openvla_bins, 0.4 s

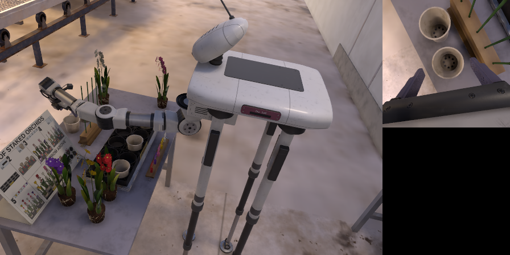R -668 -88 1580, 7 50 86, 89 36 -28, 96. Base. Camera 1107, 13 -78 -61

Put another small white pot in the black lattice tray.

127 143 146 128 128 128 223 128 128 128
